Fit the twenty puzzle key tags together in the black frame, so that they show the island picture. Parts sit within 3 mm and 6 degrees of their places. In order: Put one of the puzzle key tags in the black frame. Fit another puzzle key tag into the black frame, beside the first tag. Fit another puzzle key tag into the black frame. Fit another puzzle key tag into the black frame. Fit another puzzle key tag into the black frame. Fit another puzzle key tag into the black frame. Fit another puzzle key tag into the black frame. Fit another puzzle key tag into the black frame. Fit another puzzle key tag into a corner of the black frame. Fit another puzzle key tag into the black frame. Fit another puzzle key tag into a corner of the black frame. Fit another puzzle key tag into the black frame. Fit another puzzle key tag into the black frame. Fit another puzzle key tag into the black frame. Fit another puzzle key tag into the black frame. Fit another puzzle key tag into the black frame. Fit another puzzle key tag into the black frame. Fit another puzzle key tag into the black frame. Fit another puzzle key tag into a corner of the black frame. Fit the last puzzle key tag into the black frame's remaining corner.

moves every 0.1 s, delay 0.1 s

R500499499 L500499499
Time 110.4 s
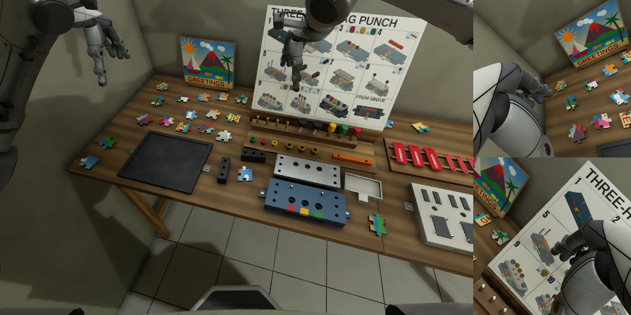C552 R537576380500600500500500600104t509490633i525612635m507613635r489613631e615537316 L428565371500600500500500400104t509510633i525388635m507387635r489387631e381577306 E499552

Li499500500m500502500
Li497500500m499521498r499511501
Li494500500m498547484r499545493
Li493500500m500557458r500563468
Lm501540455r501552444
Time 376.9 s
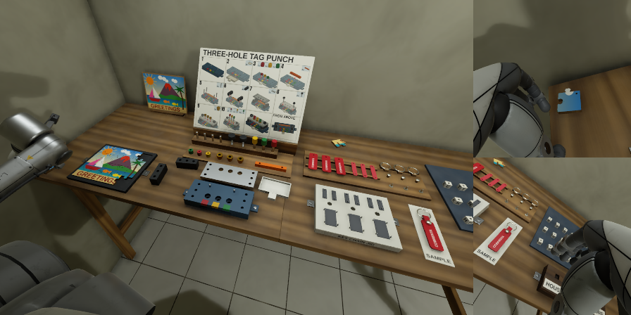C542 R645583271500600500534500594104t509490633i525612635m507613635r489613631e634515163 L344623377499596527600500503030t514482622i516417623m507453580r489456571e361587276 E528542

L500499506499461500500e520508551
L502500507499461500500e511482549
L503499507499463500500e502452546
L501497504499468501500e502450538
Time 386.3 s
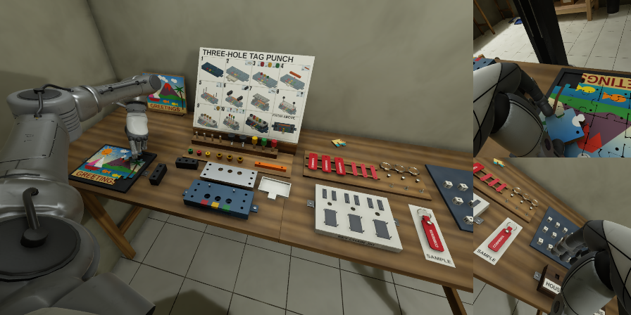C542 R645583271500600500534500594104t509490633i525612635m507613635r489613631e633515162 L408626395472595487459501591021t515476622i518426624m507452568r489454560e403557345 E528542

Re502502501 L515501500500530500500e510485507
L514502500500528500500e509483506
Re502500502 L513502499500526500500e508485505
L511503499500522500500e506492504
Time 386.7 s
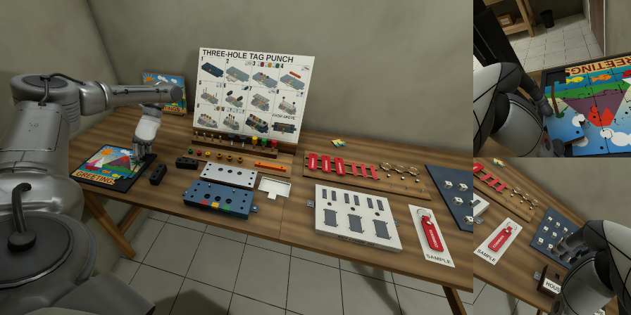C542 R645584271500600500534500594104t509490633i525612635m507613635r489613631e633515162 L414627396469595499502501600021t515476622i518426624m507452568r489454560e405551347 E528542

L509504499500518500500e504498503
L505502499500510500500
L502500499500504500500t502491498i501508497
Lt501494499i500505498
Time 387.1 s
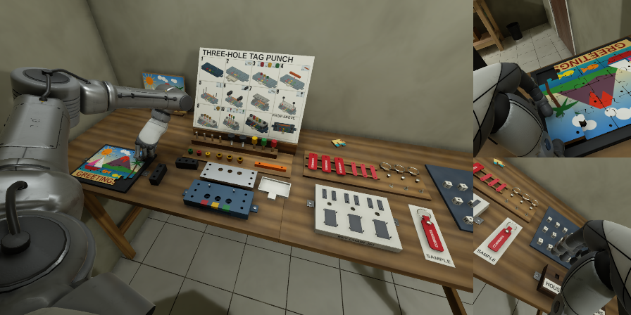C542 R645583271500600500534500594104t509490633i525612635m507613635r489613631e633515162 L417628396469595506523502597021t515476622i518426624m507452568r489454560e406548347 E528542

Lt501495499r500500501
Lm500500501
Lm500500502r500501502
L499500499
L498500500
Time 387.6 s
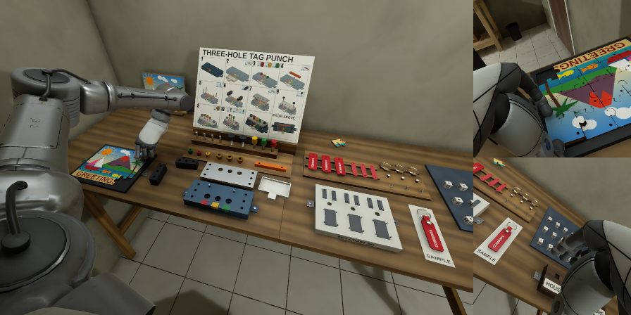C542 R645583271500600500534500594104t509490633i525612635m507613635r489613631e633515162 L418628396469595506524502597021t515476622i517426623m507452569r489454561e406548347 E528542

hold
hold
hold
L501499498503500506500
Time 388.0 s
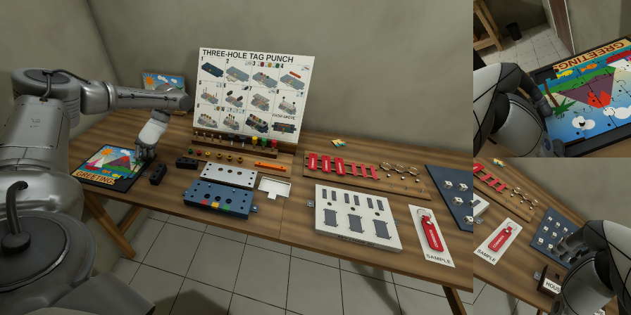C542 R645583271500600500534500594104t509490633i525612635m507613635r489613631e633515162 L417628397469595506524502597021t515476622i517426623m507452570r489455562e406549347 E528542

L502500498505500512500e509498504
L502500499504500509500
L501499500502500504500
hold
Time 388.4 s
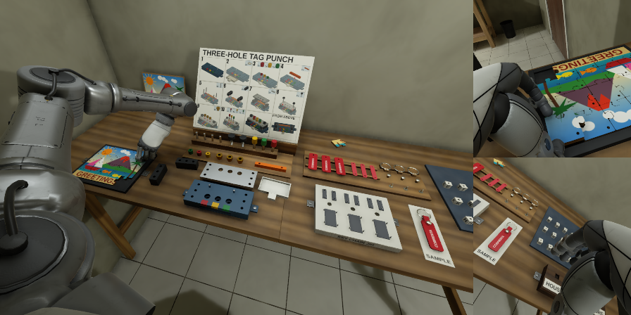C542 R645584271500600500534500594104t509490633i525612635m507613635r489613631e633515162 L417629397459591511524499597021t515476622i517426623m507452570r489455562e408548348 E528542

hold
L499500498500500500500
L499501498500500501500
hold
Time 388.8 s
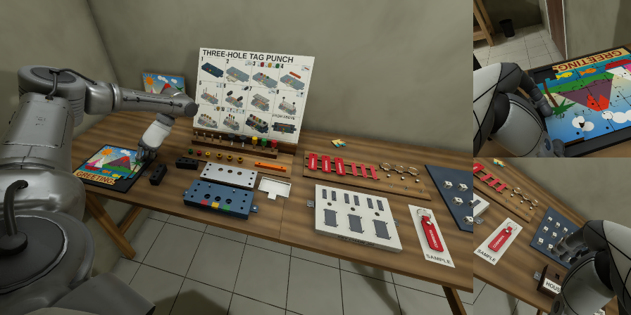C542 R645583271500600500534500594104t509490633i525612635m507613635r489613631e633515162 L417629397458590511524499597021t515476622i517426623m507452570r489455562e408548348 E528542

L500501499
L500501499
L500501499
L499501499
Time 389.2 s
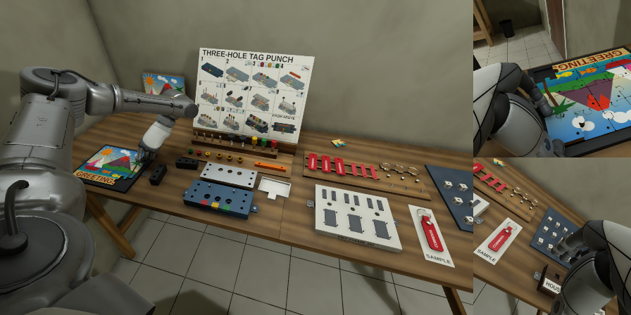C542 R645584271500600500534500594104t509490633i525612635m507613635r489613631e633515162 L417629396457590511524499597021t515476622i517426623m507452570r489455562e409549349 E528542

L499502499
hold
hold
hold
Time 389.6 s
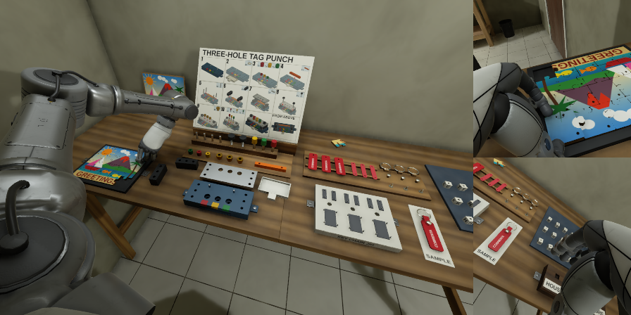C542 R645584271500600500534500594104t509490633i525612635m507613635r489613631e633515162 L417630396457590511524499597021t515476622i517426623m507452570r489455562e409549349 E528542

L500500499
L500501499t501496499i500503499
Lt500499500i500501500
Lt500501500i500499500
hold
